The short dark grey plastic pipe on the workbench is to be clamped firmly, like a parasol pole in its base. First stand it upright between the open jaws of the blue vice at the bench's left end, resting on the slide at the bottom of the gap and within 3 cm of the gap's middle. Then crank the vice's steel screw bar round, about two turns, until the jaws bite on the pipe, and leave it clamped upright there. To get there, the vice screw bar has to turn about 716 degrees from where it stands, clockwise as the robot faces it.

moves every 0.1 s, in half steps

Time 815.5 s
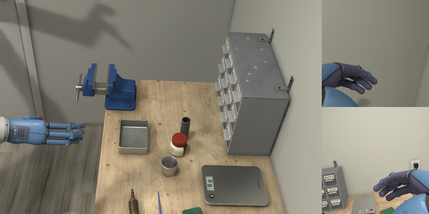C543 R445705452545556570589481458116t515473639i523611642m506611642r489611637e377780357 L372696630586551504488528405116t515527639i523389642m506389642r489389637e243729682

R497496499 L497496499
R513502512497498499500t500503501i500496500m500496500r500496500
R538512530493498499500t500506502i500493500m500493500r500493500
R561522550488496499500t500509502i500490500m500490500r500490500
R572526563483494497500t500510501i500490500m500489500r500489500
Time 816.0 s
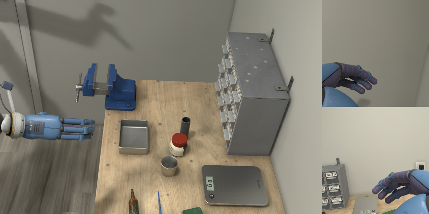C543 R455709460543560567590478462106t515481641i523602642m506602642r489603637e381780362 L372696630586551504488528405116t515527639i523389642m506389642r489389637e243729682

R578526566480494496500t500509503i500489500m500489500r500489500
R579526568480494496500t500509501i500489500m500489500r500489500
R579526568479494495500t500512501i500489500m500489500r500490500
R579528568478492496500t500512500i500489500m500489500r500489500
R579526568476492496500t500505499i500495500m500495500r500495500e543490568
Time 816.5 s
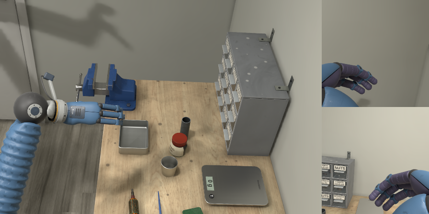C543 R476717478541572557591469474072t515497643i523584642m506585642r490585637e392777376 L372696630586551504488527405116t515527639i523389642m506389642r489389637e243729682

R579526568475492495500t500504500i500496500m500496500r500495500
R579528568473492496500m500498500r500498500
R578526566473492496500t500501501i500497500
R576526567475492495500t500515503i499488499m500493499 L496496496
R579528568474492493500t500502499i500499500m500499500
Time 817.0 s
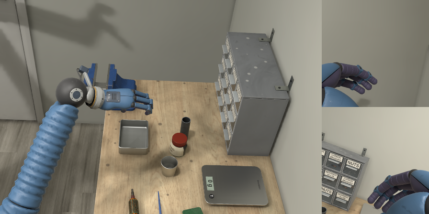C543 R497726496539582541592461490058t515504646i522576642m506579642r490583637e401771394 L371696630586551504488527405116t515527639i523389642m506389642r489389637e243729682

R579528568474492493500t500505500i500495499m500497499
R578530566475492495500t501522502i499490498m500495499e527486585
R577534564475492495500t500497499i500504500m500502500e527488589
R575536565475492495500e522488589
R574548563476494496500
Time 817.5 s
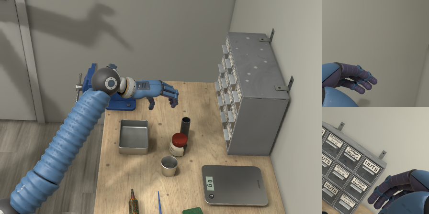C543 R518737513540589524590458507062t515504644i523580642m506581642r490583637e408766416 L371696630586551504488527405116t515527639i523389642m506389642r489389637e243729682

R572546563479494495500
R568552560479494495500
R566560556482494496500
R560564553485494496500
R554566545489496496500e506498571
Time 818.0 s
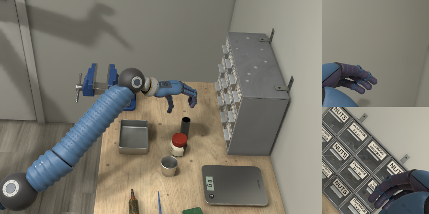C543 R536753529541591511589458519065t515501643i523581642m506581642r490583637e411764438 L371696630586551504488527405116t515527639i523389642m506389642r489389637e243728682

R542562535e502504553
R531550522499500498500
R517532512
hold
R499502498
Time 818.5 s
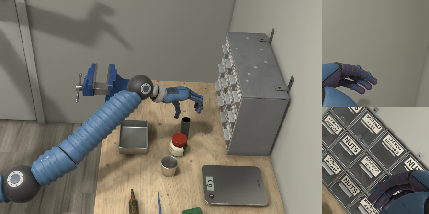C543 R542763533542590510588457520065t515501643i523581642m506581642r490583637e411766446 L371696630586551504488527405116t515527639i523389642m506389642r489389637e242728682

hold
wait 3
R498494496
R497492495
R496492496
R496494496
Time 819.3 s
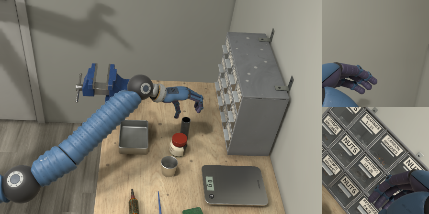C543 R542762533542590510588457520065t515501643i523581642m506581642r490583637e411765446 L371696630586551504488527405116t515527639i523389642m506389642r489389637e242728682

hold
hold
R497520499t500501500i500499500m500499500r500499500
R500544500t500504500i500496500m500496500r500495500
R501558497t500508501i500492500m500492500r500492500
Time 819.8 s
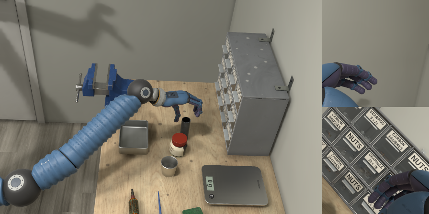C543 R542769533542590509588457520060t515504643i523579642m506579642r490580637e411768444 L371696630586551504488527405116t515527639i523389642m506389642r489389637e243728682

R499550498t500510501i500490500m500490500r500490500
R496540500t500510501i500489500m500489500r500489500
R497530499t500511500i500489500m500489500r500489500
R496514497t500505501i500498500m500499500r500494500
Rt500519501i499492497m500496498r500497500
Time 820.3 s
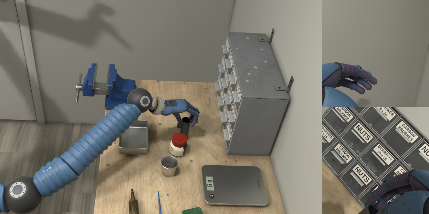C543 R542778533542590510588457520036t515517645i523567642m506568642r490565637e412774442 L371696630586551504488527405116t515527639i523389642m506389642r489389637e242728682

Rt501535499i498483494m500491496r500499500
Rt502544495i498477491m500486495
R499498498
Rt505543493i497475491m500483494r500497500
Rt506541494
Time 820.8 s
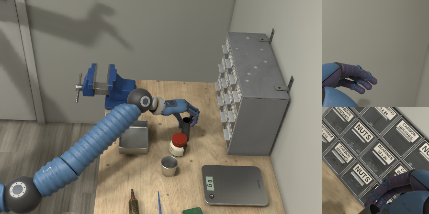C543 R542778533542590510588457520030t513523645i524566642m506569642r490563637e412774442 L371696630586551504488527405116t515527639i523389642m506389642r489389637e243728682

Rt506539495i496477492
Rt506534496i497478492m499483494
Rt506531497i497479493m499484494
Rt505529498i497480494m499485495
Rt504527498i497481494m500486495
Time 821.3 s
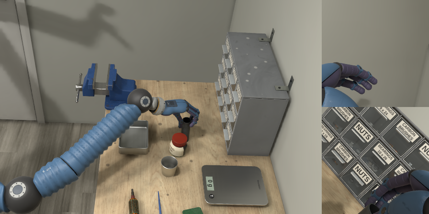C543 R542778533542590510588457520030t515522645i523567642m506569642r490562637e412774442 L371696630586551504488527405116t515527639i523389642m506389642r489389637e243728682

Rt504525499i498482494
R497484499t503524499i498483494m500487496
R496460500t503523499m500488496
R492432502t502524499
R490410503t502527498e496458531
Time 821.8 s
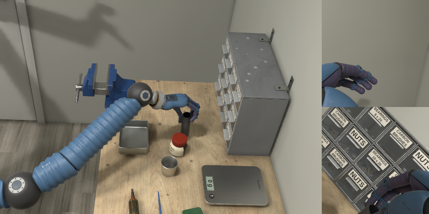C543 R542769534542590510588457520031t516521645i523566642m506568642r490562637e412770443 L372696630586551504488527405116t515527639i523389642m506389642r489389637e242728682

R487400504500498500500i498483494m500488496e493456535
R482396509500496500500t502528498
R473396513499494498500t502527498
R458402523499490498500
R443420533500488500500t502526499
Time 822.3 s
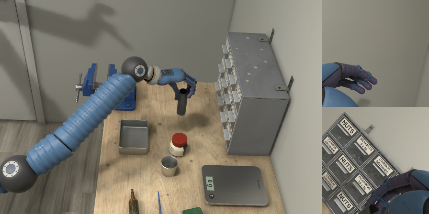C543 R535744538541590512587457525031t516521645i523566642m506568642r490562637e409756448 L371696630586551504488527405116t515527639i523389642m506389642r489389637e242728682

R429440542500488500500t502525499i498484495m500489496
R420460549502486499500t502523499
R413480555502486499500i498485495e505512493
R411492554500484500500 Le506504504
R412504556499484503500e504520498
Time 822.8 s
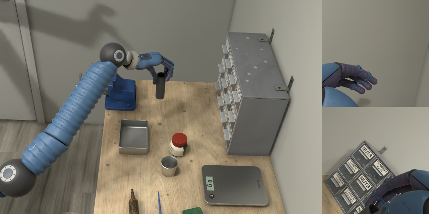C543 R514739552540590517583457536031t516521645i523566642m506568642r490562637e409756444 L372696630586551504488527405116t515527639i523389642m506389642r489388637e243729681

R407486556500484500500
R406510558501484502500
R414516556501484502500
R416506556501484502500
R412500553500484500500
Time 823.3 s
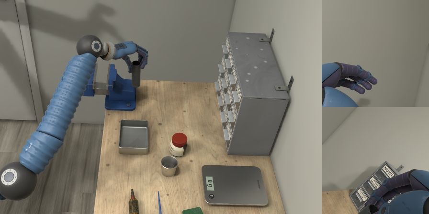C543 R490740568537590522577457547031t516521645i523566642m506568642r490562637e410758443 L372696630586551504488527405116t515527639i523389642m506389642r489388637e243727682

R409502555500486500500
R410502556501486502500t501522499e504510525
R411504558501486502500e505514531
R417506553500488500500
R421498548500492500500
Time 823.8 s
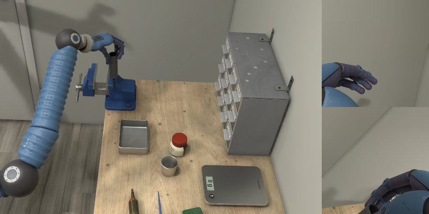C543 R468742583535590526571457556031t515521645i523566642m506568642r490562637e410759447 L372696630586551504488527405116t515527639i523389642m506389642r489388637e243728682

R430498539500494500500
R443502533
R464502522
R482498509501500502500
hold
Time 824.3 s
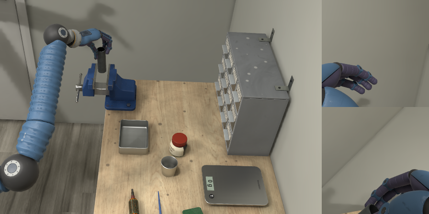C543 R457742590534590527570457557031t515521645i523566642m506568642r490562637e410758450 L372696630586551504488527405116t515527639i523389642m506389642r489388637e243728682

R498496496t502522500i499486496
hold
R499500498
R497518499t502523499i498485495
R496538497499502503500t502526499i498484495m500488496
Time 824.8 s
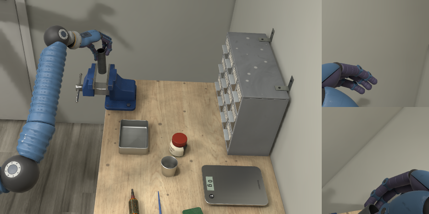C543 R457746590533590527570457557031t515521645i523566642m506568642r490562637e410759450 L371696630586551504488527405116t515527639i523389642m506389642r489388637e243728682

R498552496t502527498e507542501
R498556496m500488495
R496554497
R498544496
R496536497t503525499
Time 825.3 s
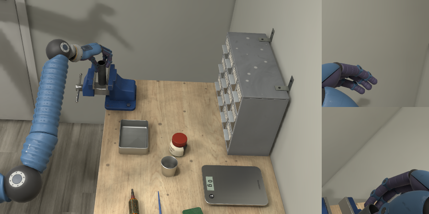C543 R457760590533591527571458557031t515521645i524566642m506568642r490562637e411768448 L371696630586551504488527405116t515527639i523389642m506389642r489388637e243728681

R497526499t503524499i497485495m499488496
R497510499t503523499
Ri498486495m500489496
R498500496
Rt502523499
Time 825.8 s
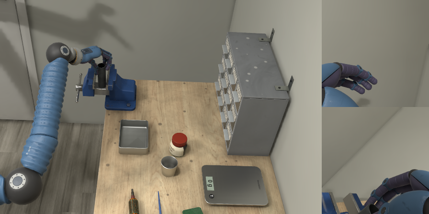C543 R457762590533591526571458557031t516521645i523566642m506568642r490562637e412770447 L371696630586551504488527405116t515527639i523389642m506389642r489388637e243728682

R499500498
Rt501511500i499492498m500494498
Rt500500501i499500500m500499500
Rt500499500i500501500m500501500r500501500
hold
Rt500499500i500501500m500501500r500502500
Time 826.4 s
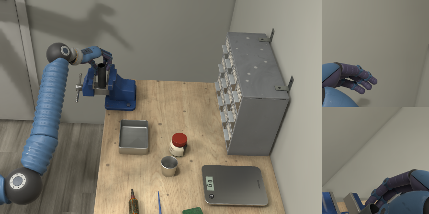C543 R457763590533591526571458557035t516519645i523568642m506570643r490562637e412770447 L372696630586551504488527405116t515527639i523389642m506389642r489388637e243728682

Rr500502500
Rt500495500i500504500m500504500r500506500
Rt500489499i500506500m500507500r500511500
Rt499489498m500505499
Rt499489498i500502500m500501499
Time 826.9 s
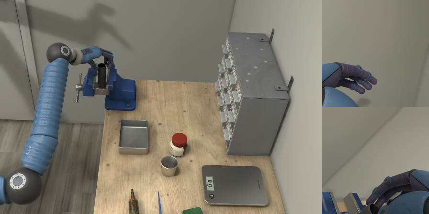C543 R457762590532591526571458557047t516513645i523574643m506576643r490573638e412770447 L371696630586551504488527405116t515527639i523389642m506389642r489388637e243728682

Rt499491498m500498499
Rm500498500
R498490496t499493499
R498474496i500499500
R494452496
R487436496t500503500
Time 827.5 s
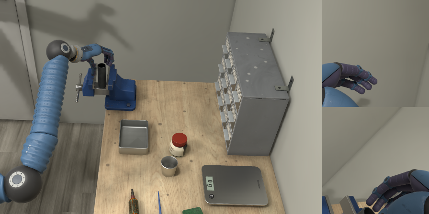C543 R457758590532591526571458557056t514503643i523574643m506574642r490574638e411767448 L372696630586551504488527405116t515527639i523389642m506389642r489388637e243728681

R470442490496500493500t501505501
R447466484487500482500t501505501e495466498
R432486480478500475500e494466492
R430498481476498474500t500501500e493464495
R437498482475498472500e491460496
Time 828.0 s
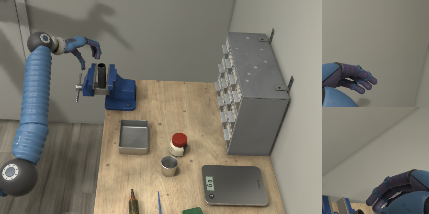C543 R445750586546587515564455563050t515508644i523574643m506574642r490574638e410756446 L371696630586551504488527405116t515527639i523389642m506389642r489388637e243728681

R443502484475500472500
R444504486476500474500
R445506485474500475500
R449508483474500475500
R452510484476500474500
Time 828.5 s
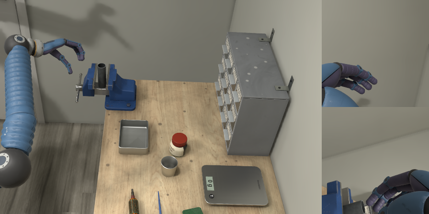C543 R432752581567574497552456573050t515508644i523574643m506574642r490574638e406745445 L371696630586551504488527405116t515527639i523389642m506389642r489388637e243728682

R453516483476500474500
R457520481475500472500e490472512
R460522478475500472500
R464528478476500474500e487466509
R468532476476500474500e475440508
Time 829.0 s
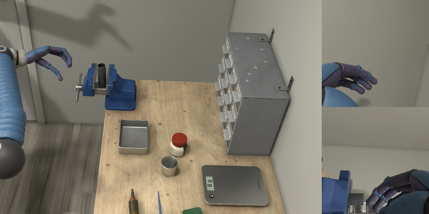C543 R423757575583553483542461582050t515508644i523574643m506574642r490574638e403735445 L372696630586551504488527405116t515527639i523389642m506389642r489388637e243728681

R472538476476498474500e471436510
R478540475476500474500
R484546472476500474500
R488552472476500474500
R493554472476500474500e479462529
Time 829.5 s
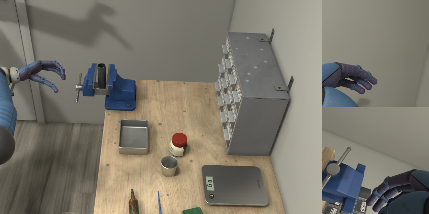C543 R418768568593526475532471590050t515508644i523574643m506574642r490574638e398724447 L372696630586551504488527405116t515527639i523389642m506389642r489388637e243728682

R495556471477500476500e471452537
R495554471479500477500
R496540475486500485500
R500520487493500495500
hold
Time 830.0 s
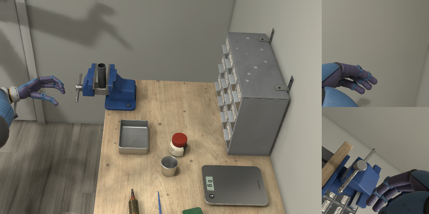C543 R418779563596506473528480594050t515508644i523574643m506574642r490574638e394717452 L372696630586551504488527405116t515527639i523389642m506389642r489388637e243728681

R497496499
hold
hold
hold
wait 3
R497498499t505503501i500505500m500501500
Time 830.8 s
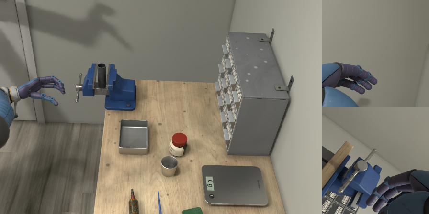C543 R418779563596507473528480594050t515508644i523574643m506574642r490574638e394717453 L371696630586551504488527405116t515527639i523389642m506389642r489388637e243728681

Rt537521498i501527501m500513503r500506502
Rt561551483i502550495m500542506r498528504
R499496498t557576461i503566480m499572494r495560495
Rt519584446i502557471m498573480r494567483
Rt494560456m498553472r495550478
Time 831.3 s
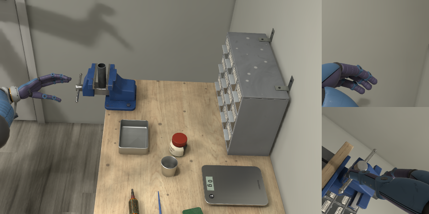C543 R418779563596507473528480594044t585585608i526645626m505645639r485632635e394717453 L371696630586551504488527405116t515527639i523389642m506389642r489388637e243728681

Rt479534477i500514487r497524484
Rt487510496i501502498m500507493
Rt492498507i502491509m500470520r500490507
Rt491488515i503481516m500397520r503435523
Rt483480518i502468523m501366470r508382491
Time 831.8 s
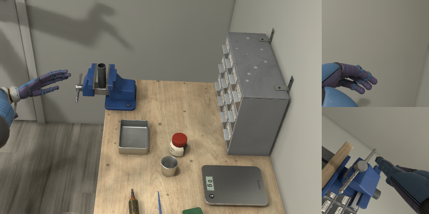C543 R418779563596507473528480594011t563613593i528649623m504629645r483636633e394717453 L371696630586551504488527405116t515527639i523389642m506389642r489388637e243728681

Rt473478514i502475516m501401424r508391439
Rt479486508i501484509r507443421
Rt489493502i500490504r502490450
Rt497496502m500500496
Rt498497502m500501497r500500496
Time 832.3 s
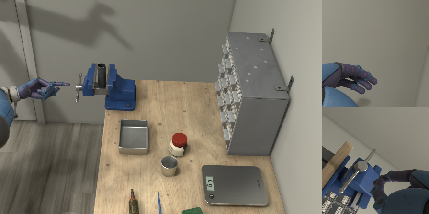C543 R418779563596507473528480594000t537592607i530619641m505530569r492528563e394717453 L371696630586551504488527405116t515527639i523389642m506389642r489388637e243728681

R509498496499502498500t498498501i500499501m500501498
R530502492t499499499
R545508487
R552514483502500499500t500500499e496492496
R543524483e482470513
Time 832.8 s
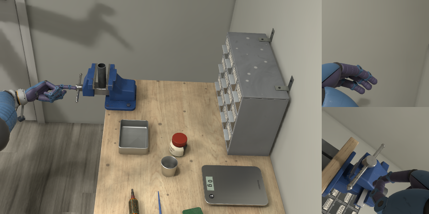C543 R427782561596506472529480594000t535590607i530618642m505531568r491528561e394717451 L372696630586551504488527405116t515527639i523389642m506389642r489388637e243728681

R523532484e477464530
R505546488e482478545
R500554496e488488555
R499560512e495504570
R500566531i503500500e503524581
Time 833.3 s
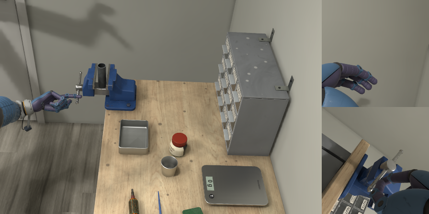C543 R430794560596505472529479593000t535590607i524618642m505531568r491528561e389711462 L371696630586551504488527405116t515527639i523389642m506389642r489388637e243728681

R499560552e512542581
R499542570e518552572
R499514579i506504498e521554555
R497488582i506505498e520552539
R497462575i507507497e518544522
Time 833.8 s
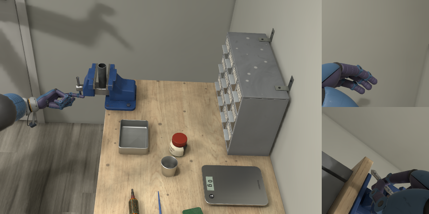C543 R430802577596506471529479593000t535590607i528610645m505531568r491528561e393722477 L372696630586551504488527405116t515527639i523389642m506389642r489388637e243728681

R497440562e517534503
R499418538i503510497e516522483
R500412513i502511496e516514465
R502410486i499512496e514504448
R501418462i496511496e512500436
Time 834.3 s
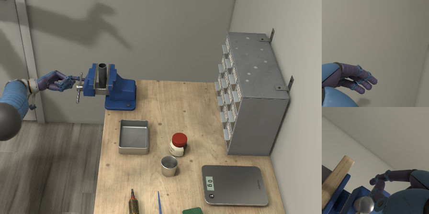C543 R431785585596506472529481594000t535590607i538618641m505531568r491528561e396726470 L371696630586551504488527405116t515527639i523389642m506389642r489388637e242728681

R502436441i493507497e508490427
R500458424i491503499e502484428
R501482417i491498502e493474437
R501510417i493492504e483464453
R500538428i493490506e474454484
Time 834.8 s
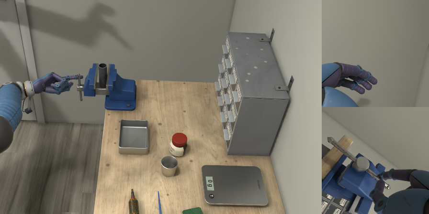C543 R431777567596506472528480594000t535590607i531635634m505531568r491528561e395719452 L371696630586551504488527405116t515527639i523389642m506389642r489388637e242728681

R500560442i496484507e469450518 L497496499
R502574463i499485507e471460553
R500584487i504485506e479480578
R500584513i507489504e492506591
R502576539i508489504e505530591
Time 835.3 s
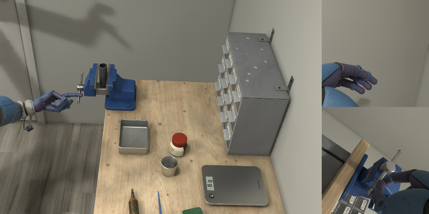C543 R432794561596505472528478593000t535590607i521620641m505531568r491528561e389711463 L371696630586551504488527405116t515527639i523389642m506389642r489388637e243728682

R501558560i509490504e515546580
R499536574i509493502e519556569 L498496496
R497506580i506498500e519554551
R497480580i505502500e519546533
R498454568i504506499e519540515
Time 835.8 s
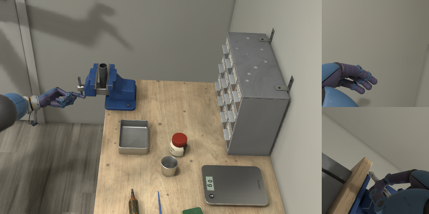C543 R432801578596506472529479593000t535589608i529600646m505531568r491528561e393723477 L372696630586551504488527405116t515527639i523389642m506389642r489388637e243728681

R497434553i504510498e517530498
R499422530i503513497e516520479 L498498496
R500414504i501515496e514510462
R500416478i499513496e512500445
R499424453i495513496e510496435
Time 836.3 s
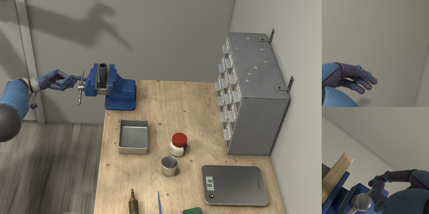C543 R432783584596506472529481594000t535590607i538615643m505531568r491528561e396725468 L372696630586551504488527405116t515527639i523389642m506389642r489388637e243728681

R501446435i493511496e495470436
R503470420i492506498e478448444 L496496497
R501494417i492503499e483460448
R500522420e492482457
R502548432i493494503e486478489
